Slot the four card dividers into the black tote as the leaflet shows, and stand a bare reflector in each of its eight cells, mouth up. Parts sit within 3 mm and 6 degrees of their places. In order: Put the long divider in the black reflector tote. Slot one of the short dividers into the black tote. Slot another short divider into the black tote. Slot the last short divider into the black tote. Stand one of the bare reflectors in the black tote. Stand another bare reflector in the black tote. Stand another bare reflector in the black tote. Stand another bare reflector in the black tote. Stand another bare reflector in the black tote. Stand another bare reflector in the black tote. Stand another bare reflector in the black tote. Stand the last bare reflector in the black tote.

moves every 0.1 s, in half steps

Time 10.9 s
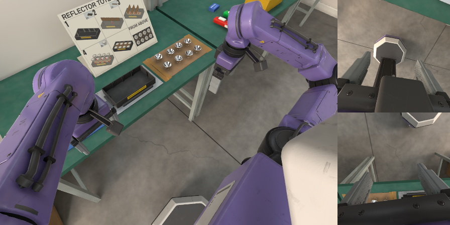C559 R547621358500600500435500424094e622602344 L456619305500600500565500576094e471544225

hold
B500500498
B500500491
B501500482
B501500471
R502500500 B502500462
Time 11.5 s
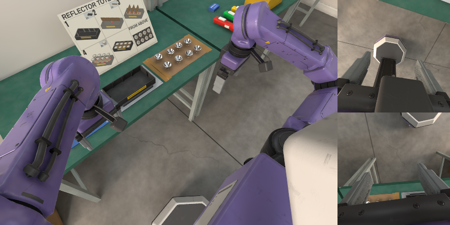C559 R550621358500600500433500426094e626602341 L458619308500600500567500574094e471544228

L502500502 B502500454
R504500499 B502500446
L502500500 B502500439
B502500432
B503500427
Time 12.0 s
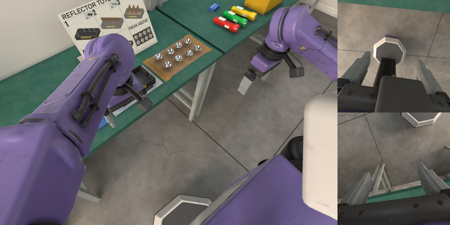C559 R572621355500600500420500439094e645602324 L472619323500600500579500561094e471544244

L502500500 B503500421
B504500417
B503500414
B503500412
B503500411
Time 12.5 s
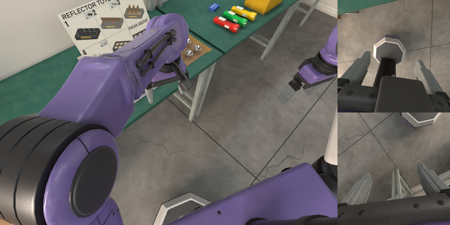C559 R608621342500600500406500467094e666602292 L503620343500600500594500533094e476544266

B504500412
B504500413
R500500500 B503500415
B503500418
B503500422
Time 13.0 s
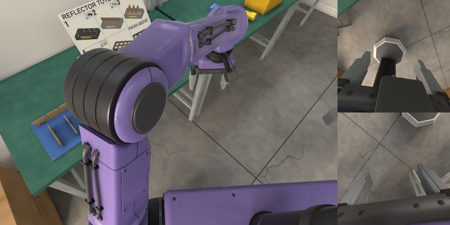C559 R634621322500600500400500494094e677602255 L534620351500600500600500506094e488544286

B503500428
B503500434
B503500441
R498498502 B502500449
B501500457
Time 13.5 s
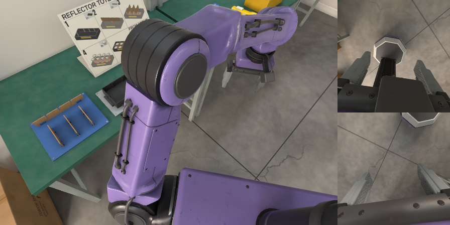C559 R653621298500600500402500519094e677602226 L563619351500600500598500481094e500544299

R498500502 L498498500 B501500466
R498500502 B501500475
L496500501 B501500485
R497500504
B504500505
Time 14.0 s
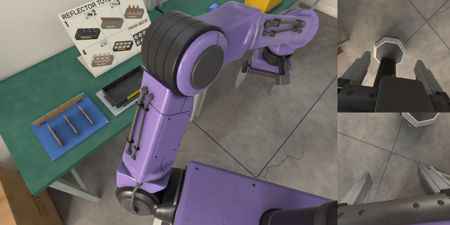C559 R657621290500600500404500527094e676602216 L572619350500600500596500473094e505544303

L498500502 B509500516
B515500527
L498502508 B521501536
R498500508 B527501546
B532502555
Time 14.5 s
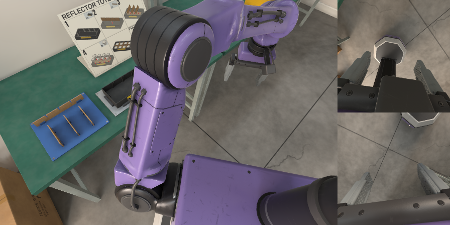C559 R653621309500600500401500517094e680602238 L562619360500600500599500483094e500544307

B537502562
R497500504 L496500501 B541502569
B544503574
B547503581
B549504584
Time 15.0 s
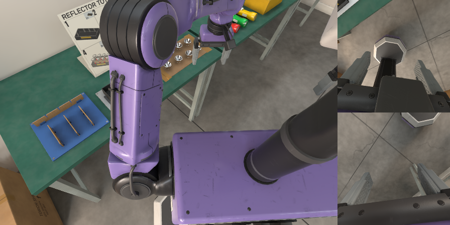C559 R638621350500600500400500495094e679602293 L538619379500600500600500505094e488543314

B550504586
B551504587
B550504585
B549504583
L498500498 B547504581
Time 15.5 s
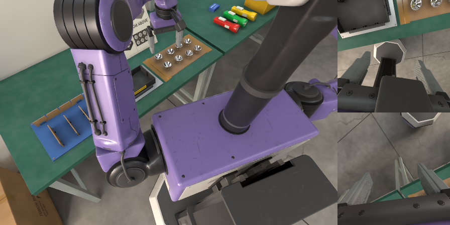C559 R604621399500600500406500466094e659602356 L499619397500600500594500535094e471543319

B545503575
B541503569
B536503562
B532502554
L503498496 B527502544
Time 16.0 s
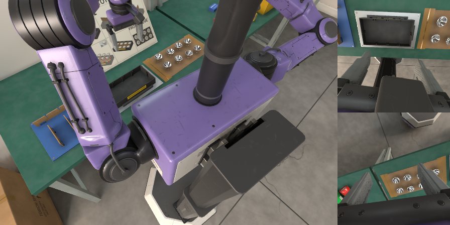C559 R564621430500600500418500443094e631602400 L463620401500600500582500557094e457543320

R503498496 B521501534
B515501526
R505498497 L504498499 B509501515
R507498495 L506498499
L504498499
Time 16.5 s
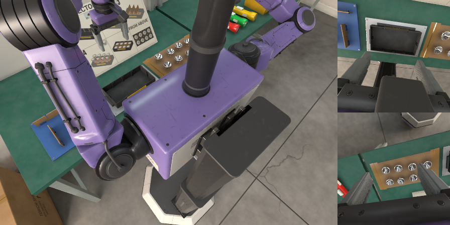C559 R548621439500600500423500436094e620602413 L450620401500600500576500565094e452544320

hold
hold
hold
hold
hold
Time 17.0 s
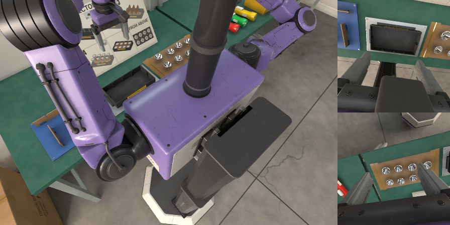C559 R548621438500600500423500436094e620602412 L450619401500600500576500565094e452544320

hold
R492510498494508501495 L488508491500508500496 B500500500
R482520500488518500487 L471518482500518500490
R469532500482530500500 L449532471500532500500
R461536500478536499492 L434540464500542500494
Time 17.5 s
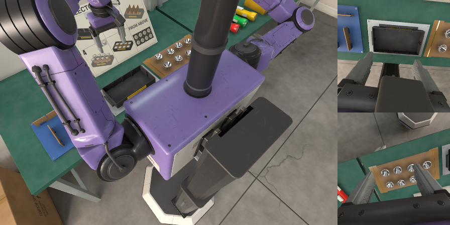C559 R547623438500600496420497440081e619602415 L448621399500600500580500560084e449544318

R457540499475540501500 L425544458500548500500
R457542499475540501492 L423546455500550500493
R457542499475540501500 L422548453500550500500
R457542499475540501492 L422548453500550500494
R457540499475540501500 L422546453500550500500e428526463
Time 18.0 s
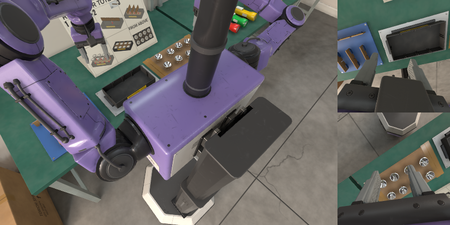C559 R538632438496597478406488468057e614605420 L431631390500600500596500527065e436546311

R457540499475540501493 L422548453500550502493e430532463
R455540499475540501500 L424546454500550502500
R455540501475542501492 L423548455500550502494
R455540501475542501500 L423546455500550500500
R457540501475540501492 L422548455500550500494
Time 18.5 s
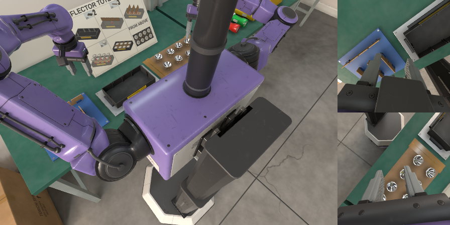C559 R529640438487592463401485499042e610607424 L416641381500600500600500492052e422553303

R455540501475540501500 L422546453500550500500
R455540501475540501492 L422548453500550502493
R454540503475542501500 L424546454500548502500e449550459
R456540503475542501492 L424548454500548502494
R454540505475542501500 L422546453500550500500
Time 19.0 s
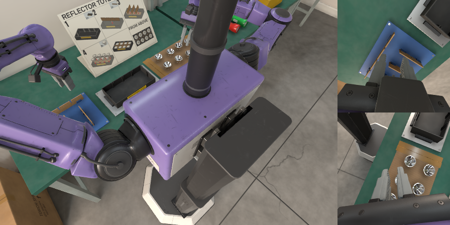C559 R519649438475584453405488530018e608610426 L400650371500600500591500458033e411563294

R454540503475540503493 L423546455500550500493
R456538503475540503500 L434542462500550500500
R460534504475540501496 L445540468500546502500
R465530503475540501500 L457546473500534502500
R469530502475538501500 L462554478500520502500
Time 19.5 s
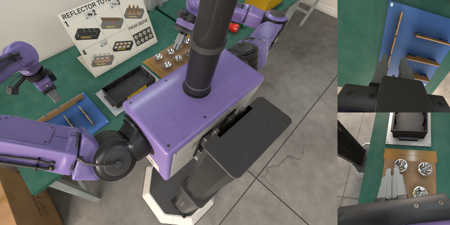C559 R511656439461576448416495554004e606612427 L388658364500600500573500432026e405572288

R468542497484528501500 L473560484e482534500
R467556493 L484558490
R469560490 L493540496
R478554487 L498522500500500500500
R488536491 L500506500
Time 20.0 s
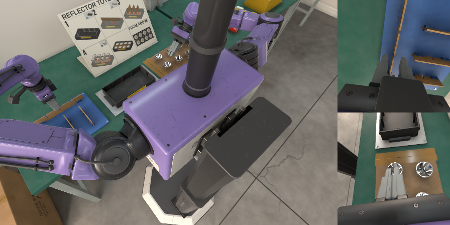C559 R504666438453571447425500566004e604615428 L383669361500600500569500427026e402577288

hold
hold
hold
hold
L502514500
L504528501
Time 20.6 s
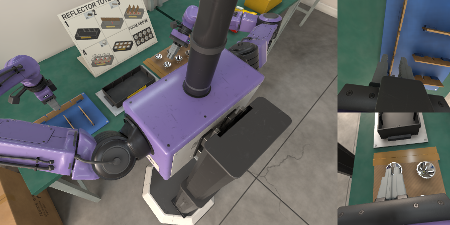C559 R504669437453571447425500566004e603616428 L383670361500600500569500427026e402577288

L504542501
L502544500
L502532500
hold
hold
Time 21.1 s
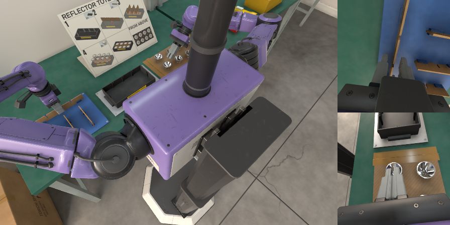C559 R504669437453571447425500566004e603616428 L384677362500600500569500427026e401580291

hold
hold
L498500500500500500474
hold
hold
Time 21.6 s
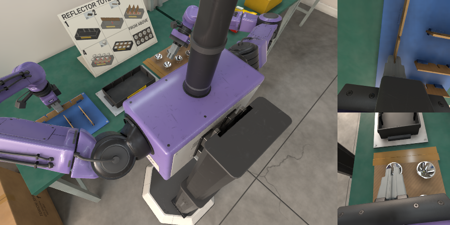C559 R504669437453571447425500566004e603616428 L384677362500600500569500427002e401580291

hold
L500490500
L500474500
L504450501
L508426502e511476478
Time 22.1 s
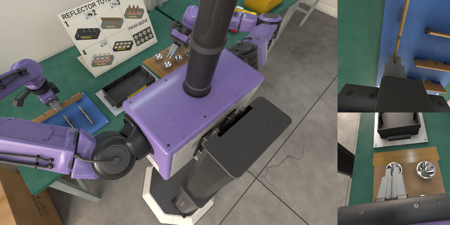C559 R504669437453571447425500566004e603616428 L384672362500600500569500427002e402578290

L527420510
L555430522
L589456535
R500500500 L613476544
L628492551e523466554
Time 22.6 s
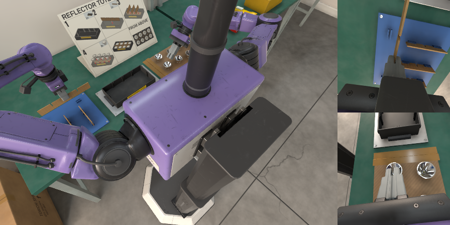C559 R504669437453571447425500566004e603616428 L398661367500600500569500427002e406571291

L632498552e526470563
L631500556e528472569
L631500558e535474579
L630502562e542476584
L629502566e547480589
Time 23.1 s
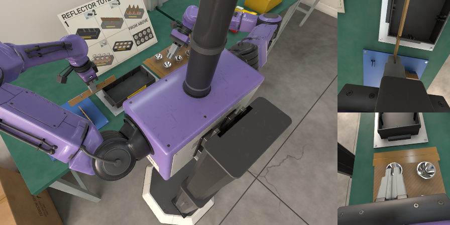C559 R504669437453571447425500566004e603616428 L425661379500600499569500427002e412565306

L628502570e552486593
L626502571e556492593
L622504572e558498592
L616504571e560504586
L596512559e552510572
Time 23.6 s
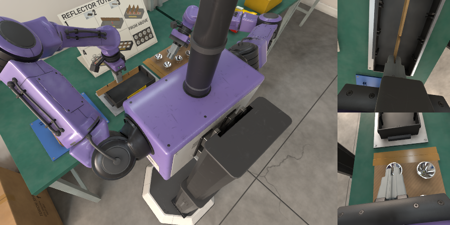C559 R504669437453571447425500566004e603616428 L447662392500600499569500427002e424563325

L565522542e536514554
L536526522e519514535
Le507510518
L504510503
hold
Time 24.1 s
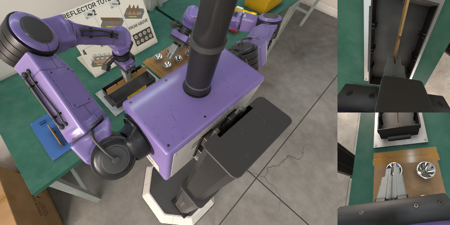C559 R504669437453571447425500566004e603616428 L456666397500600500569500427002e428565333

hold
hold
L502506500
L504512499502500500500
L504518499
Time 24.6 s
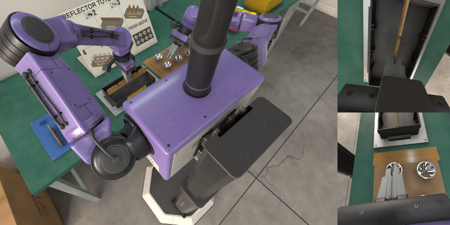C559 R504669437453571447425500566004e603616428 L456666398500600500569500427002e429565333

L502524498
L500532498
L500538500
L500540500
L500536500
